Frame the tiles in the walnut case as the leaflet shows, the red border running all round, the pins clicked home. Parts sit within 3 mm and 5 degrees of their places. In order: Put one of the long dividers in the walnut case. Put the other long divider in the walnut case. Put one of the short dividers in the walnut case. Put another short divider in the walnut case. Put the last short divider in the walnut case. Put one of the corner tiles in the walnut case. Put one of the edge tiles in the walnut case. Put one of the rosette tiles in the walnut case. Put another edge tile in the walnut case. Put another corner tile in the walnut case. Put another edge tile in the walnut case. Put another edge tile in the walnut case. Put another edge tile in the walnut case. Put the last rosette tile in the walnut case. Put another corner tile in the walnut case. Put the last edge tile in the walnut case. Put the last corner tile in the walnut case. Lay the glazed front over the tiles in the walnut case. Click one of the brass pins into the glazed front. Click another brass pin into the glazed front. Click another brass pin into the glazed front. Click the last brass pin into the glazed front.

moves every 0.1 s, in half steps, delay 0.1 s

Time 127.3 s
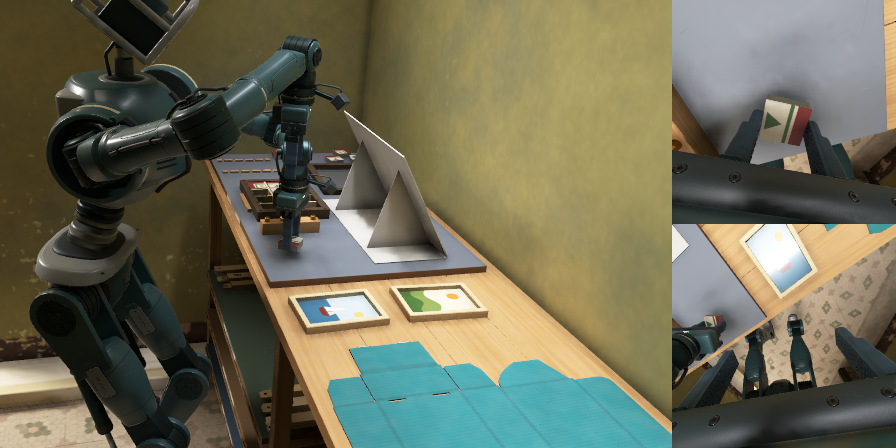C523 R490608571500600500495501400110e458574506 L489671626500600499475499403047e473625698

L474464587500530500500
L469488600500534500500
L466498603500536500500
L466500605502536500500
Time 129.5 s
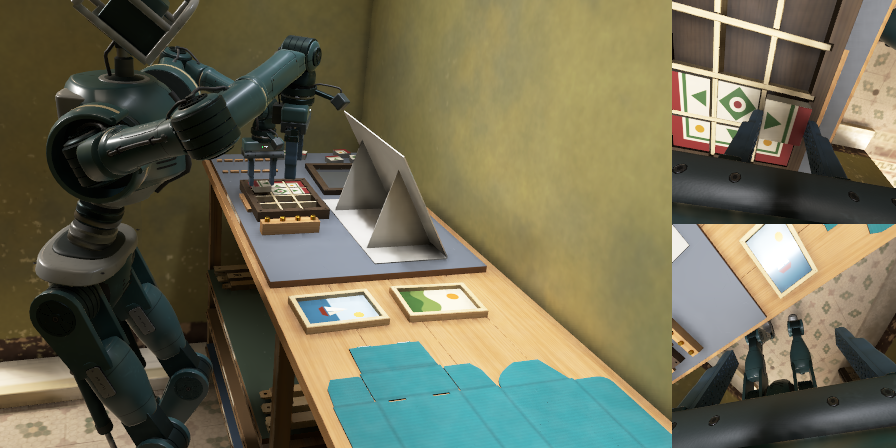C523 R490608571500600500495500400110e458574506 L463669711501600500405500469047e396596740

L500498498
hold
L500500498
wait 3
L502500502
hold
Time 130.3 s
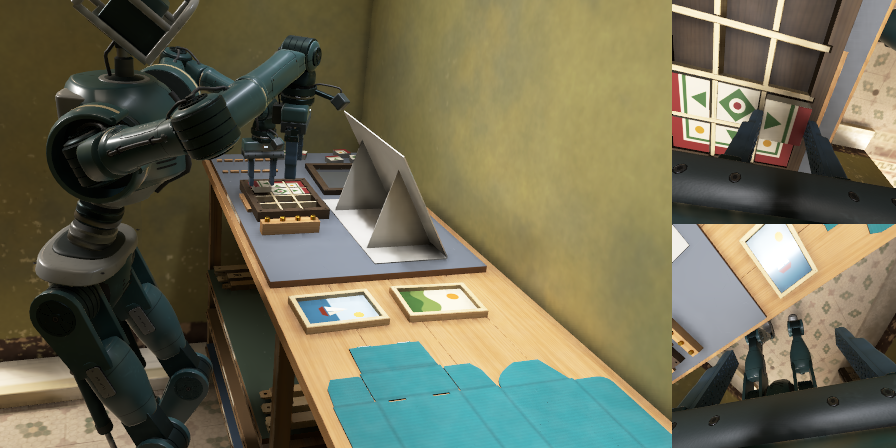C523 R490608571500600500495500400110e458574506 L463669711501600500405500469047e396596740

L502504502
L500508500
L500510500
L500512500
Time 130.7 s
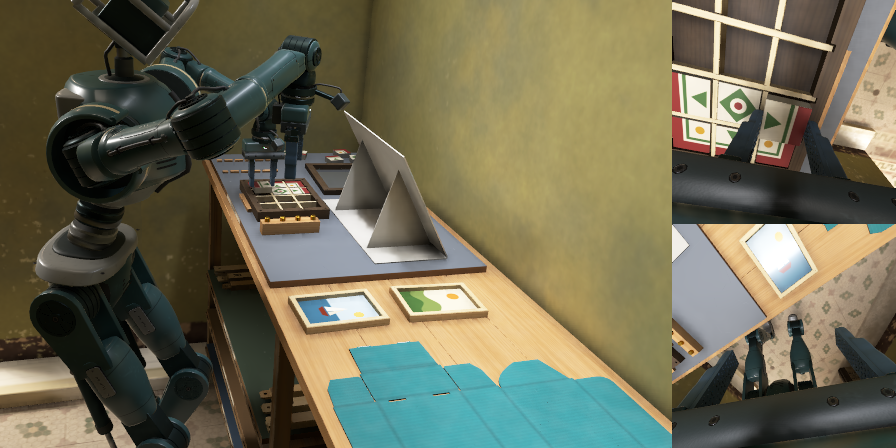C523 R490608571500600500495500400110e458574506 L463670711501600500405500469047e396596740

L500512500
L500510500
L500510500
hold
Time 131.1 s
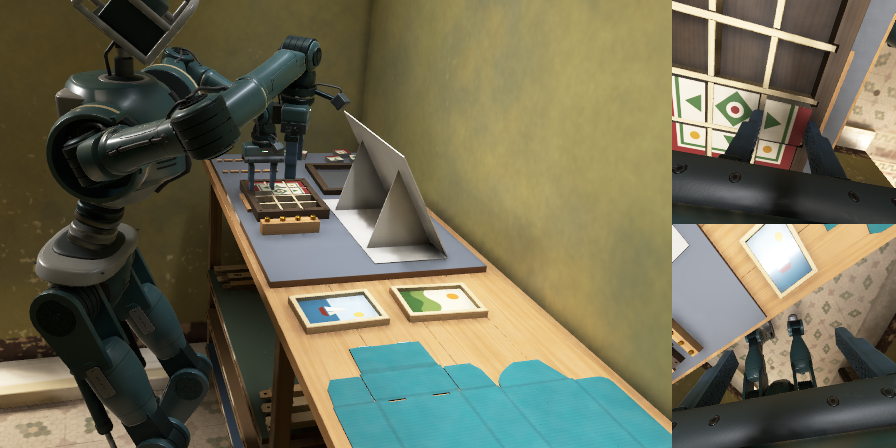C523 R490608571500600500495500400110e458574506 L463673711501600500405500469047e397596740

L500502500
hold
hold
L500500500500500500512
hold
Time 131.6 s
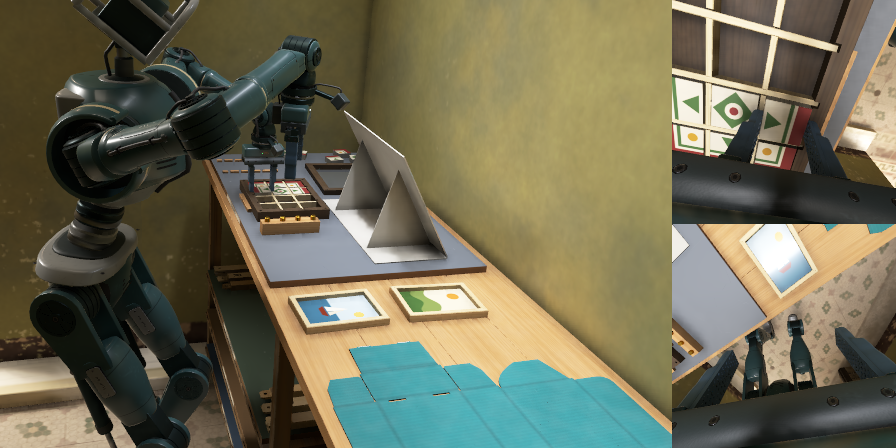C523 R490608571500600500495500400110e458574506 L463674711501600500405500469048e397596740

hold
hold
L500494500
L500482500
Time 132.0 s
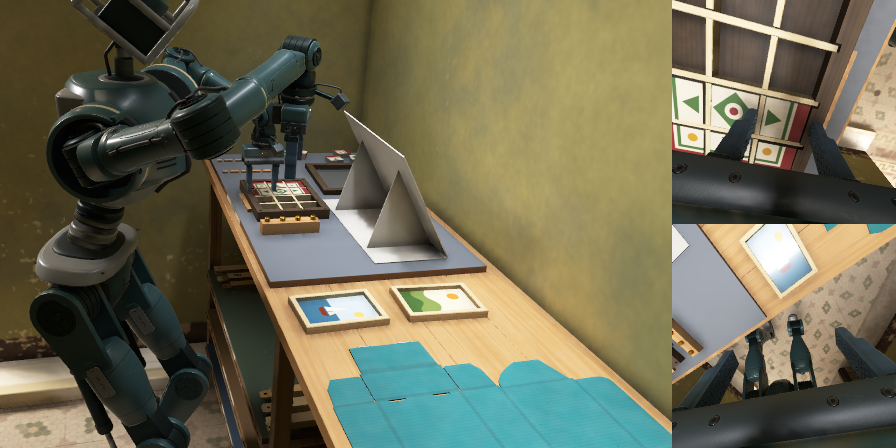C523 R490608571500600500495500400110e458574506 L463674711500600500405500469059e397596740

L500478500
hold
L500496500
hold
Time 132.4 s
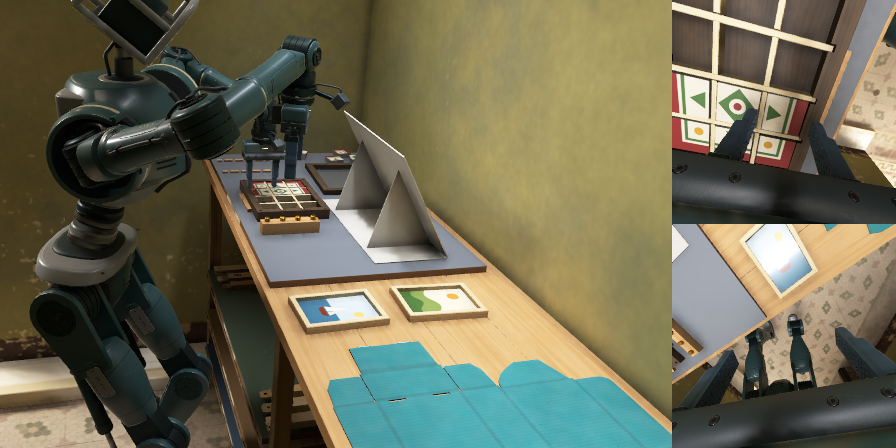C523 R490608571500600500495500400110e458574506 L463670711501600500405500469059e396596740

hold
B499501499
B497504496
B495508492
B492512488
B488516483
